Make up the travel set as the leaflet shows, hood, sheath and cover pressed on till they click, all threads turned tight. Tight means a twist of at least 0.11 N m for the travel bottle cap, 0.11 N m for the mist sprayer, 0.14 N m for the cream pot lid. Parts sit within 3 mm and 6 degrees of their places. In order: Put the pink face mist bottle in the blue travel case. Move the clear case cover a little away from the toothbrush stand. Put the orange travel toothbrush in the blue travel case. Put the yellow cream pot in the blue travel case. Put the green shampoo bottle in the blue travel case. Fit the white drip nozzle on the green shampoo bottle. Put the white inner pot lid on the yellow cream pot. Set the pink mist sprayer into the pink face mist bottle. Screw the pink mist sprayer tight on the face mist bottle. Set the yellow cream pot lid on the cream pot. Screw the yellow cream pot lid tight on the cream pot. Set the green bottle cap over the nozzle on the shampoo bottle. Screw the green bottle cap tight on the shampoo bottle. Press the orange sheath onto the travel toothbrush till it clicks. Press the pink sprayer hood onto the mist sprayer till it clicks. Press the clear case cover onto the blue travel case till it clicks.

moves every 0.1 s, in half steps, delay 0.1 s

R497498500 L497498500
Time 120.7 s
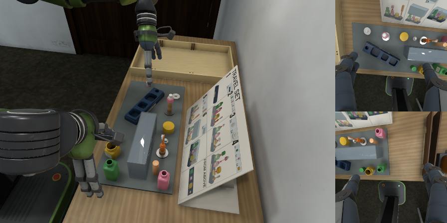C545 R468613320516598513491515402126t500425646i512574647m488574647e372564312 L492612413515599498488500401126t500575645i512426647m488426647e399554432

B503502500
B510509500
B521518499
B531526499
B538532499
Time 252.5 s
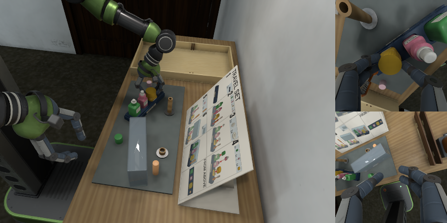C545 R450608326542591506467521408031t500475645i512523646m488524647e355571361 L488658435504600501403504476039t500527645i512471647m488472647e428560452

L499500502500588500500t500487496i500512497m500512497
L496500502500586500500
L497500500500582500500
L499502502500580500500
L499502502500578500500
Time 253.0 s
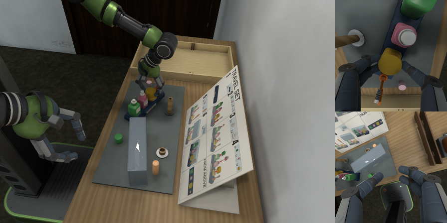C545 R451608326542591506467521408031t500475645i512523646m488524647e355571361 L488658435504600498406504534038t500527645i512472646m488473646e430559448

L497498500500496500500
hold
L497498500500464500500
hold
hold
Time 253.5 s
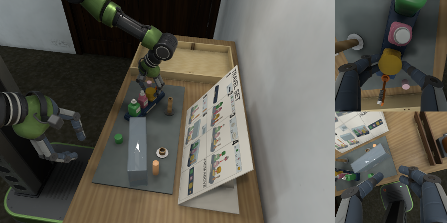C545 R451608326542591506467521408031t500475645i512523646m488524647e355571361 L488658435504600498407504538038t500527645i512472646m488473646e430559448

hold
L497500500501502498500t500480493i500517495m500516495
L497504500501506498500t500473489i500522493m500522493
L497504500501512498500
L497502500500518500500i500523493
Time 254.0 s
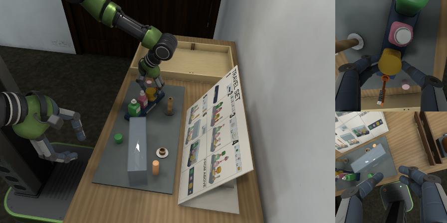C545 R450608326542591506467521408031t500475645i512523646m488524647e355571361 L488658435504600498408505538037t500526644i512472646m488473646e429559448

L497502500500522500500t500474490m500523493
L497502500500524500500
L497502500500520500500
L497502500500516500500
L498498499500498500500
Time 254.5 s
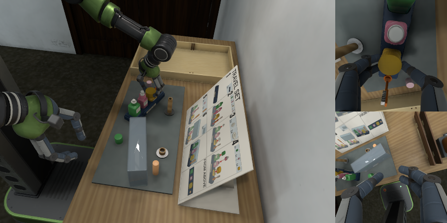C545 R450608326542591506467521408031t500475645i512523646m488524647e355571361 L488658435504600498414505550037t500526644i512472646m488473646e429559447

hold
hold
hold
hold
L497500500500484500500
L497500500500470500500
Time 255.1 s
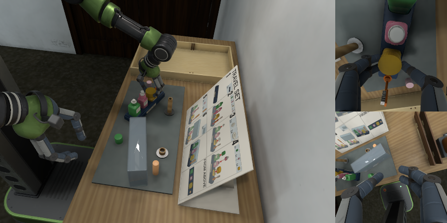C545 R451608326542591506467521408031t500475645i512523646m488524647e355571361 L488658435504600498413505548037t500526644i512472646m488473646e429559447

L497500500500472500500
hold
Lt500477492i500521494m500521494
Lt500476491i500522493m500522493
Lt500474491i500523493m500523493
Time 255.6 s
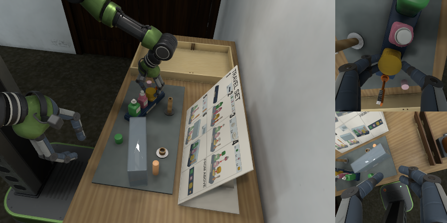C545 R450608326542591506467521408031t500475645i512523646m488524647e355571361 L488658435504600498407505536037t500526644i512472646m488473646e430559448

hold
R498500506496492492500t500494500i500506500m500505500 Lt500487496i500512497m500512497
R499502514491476480500 L499500502500498500500t500500499i500500501m500500501
R500508526482454465500 Lt500501500i500499500m500499500
R502512538470430452500 Lt500502500i500497500m500497500
R505518551458412447500 Lt500503500i500496499m500496499
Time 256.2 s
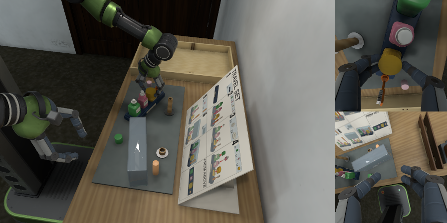C545 R451609328549587507479520404041t500470645i512528646m488528647e354571363 L488658435504600498407505535040t500529644i512471647m488472647e430559448

R507520560448402450500 Li500497500m500497500
R509524567440398456500 L498488499m500497500
R510526570433396465500 L497468500t500502500
R509526567434402474500 L495454503496496492500t500502501
R510524560437414485500 L491446508492488475500t500502501
